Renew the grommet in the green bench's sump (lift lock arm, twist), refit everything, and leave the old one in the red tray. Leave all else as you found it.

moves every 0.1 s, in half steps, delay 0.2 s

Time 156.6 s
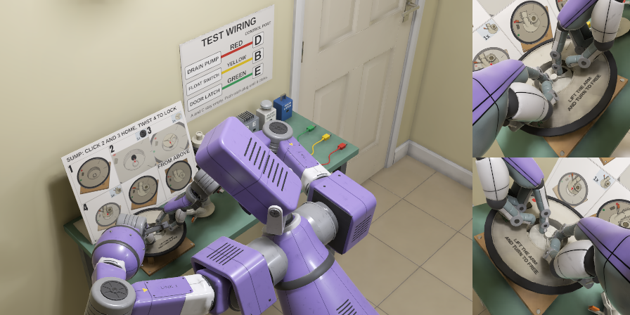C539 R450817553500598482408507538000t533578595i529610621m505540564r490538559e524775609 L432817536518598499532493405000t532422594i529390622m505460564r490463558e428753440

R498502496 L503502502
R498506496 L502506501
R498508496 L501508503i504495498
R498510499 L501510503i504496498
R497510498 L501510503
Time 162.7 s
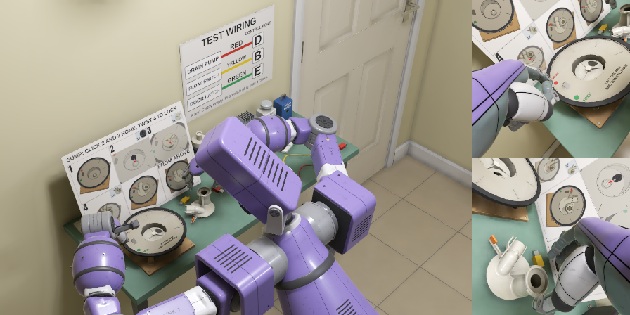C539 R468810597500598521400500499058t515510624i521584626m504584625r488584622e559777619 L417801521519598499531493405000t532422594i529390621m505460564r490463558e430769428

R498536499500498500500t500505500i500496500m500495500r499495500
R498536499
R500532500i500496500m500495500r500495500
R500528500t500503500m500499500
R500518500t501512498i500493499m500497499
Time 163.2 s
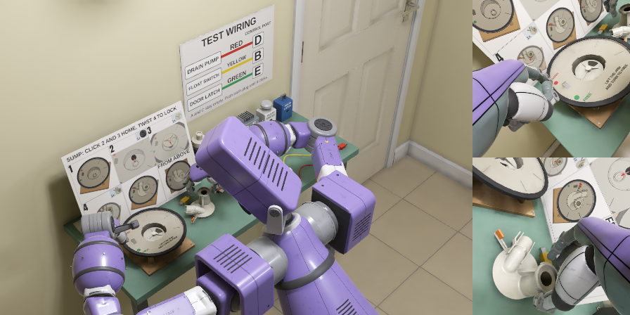C539 R467818597500598521400500498050t515515624i521580626m504579625r487580622e559781619 L417801521519598499531493405000t532422594i529390621m505460564r490463558e430769428

R500508500t500501500i500498500m500499500
hold
hold
Rt500504500i500494500m500495500r500495500
Rt500504500
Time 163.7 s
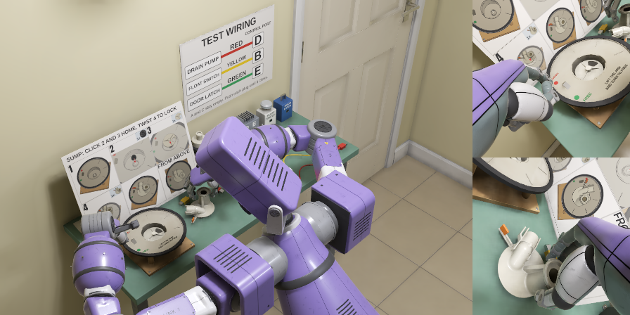C539 R467820597500598521400500499045t515517624i521577626m504578625r488579622e559782619 L417801521519598499531493405000t532422594i529390621m505460564r490463558e430769428

Rt500504500i500494500m500495500r500495500
Rt500504500i500494500m500495500r500494500
Ri500494500m500495500r500494500
Rt500504500i500494500m500495500r500494500
Rt500504500i500494500m500495500r500494500
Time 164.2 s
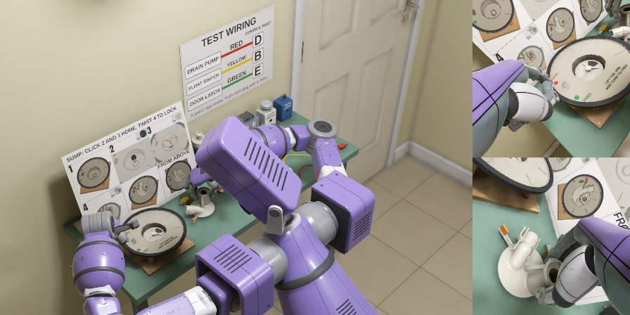C539 R467820597500598521400500498032t515522624i521568626m504571625r488571622e559782619 L417801521519598499531493405000t532422594i529390621m505460564r490463558e430769428

Rt500499500i500498500m500495500r500494500
Rm500495500r500494500
Rm500495500r500494500
Rt500507499i500495499m500499500r500495500
Rt501522495i499487496m500497498
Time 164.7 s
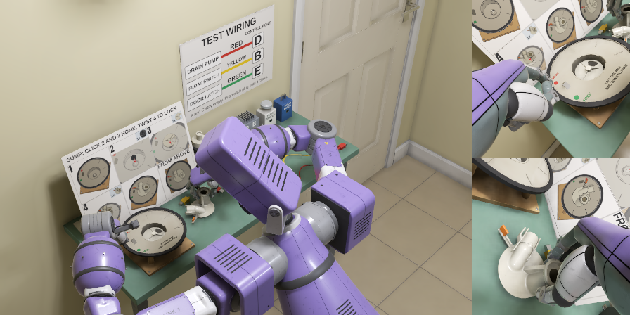C539 R467820597499598521400500498027t515522625i521564626m504563626r488561622e559782619 L417801521519598499531493405000t532422594i529390621m505460564r490463558e430769428

Rt503533489i499481493m500493496
Rt503532488i499480492m501491495
Rt502522493i499484494m501492497r500499499
hold
hold
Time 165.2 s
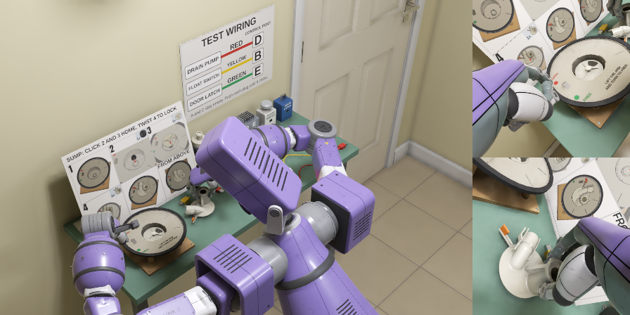C539 R467820597499598521400500499021t516527624i521563626m504564625r488558622e559782619 L417801521519598499531493405000t532422594i529390621m505460564r490463558e430769428

Rt501521493
hold
R500496500
R500486500e500486500
R500470500e500476500
R500450500
R498434499
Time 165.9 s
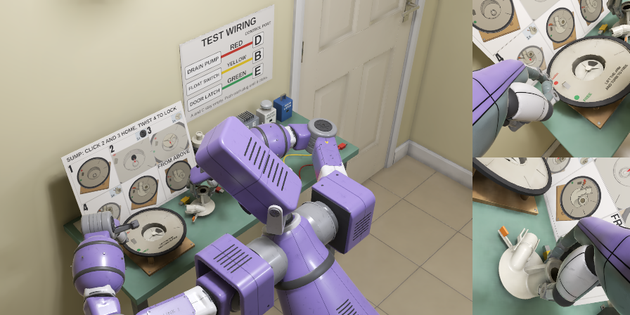C539 R467818597499598521400500498021t515527624i521563626m504564625r488558621e559781619 L417801521519598499531493405000t532422594i529390621m505460564r490463558e430769428

R498424496
R491432489t502523493i499483494m500491496
R476448475t502526491i499481493m500490496
R461468457500502500500t502529489i499479492m501489495
R448486441t503531488i499478491e426472482
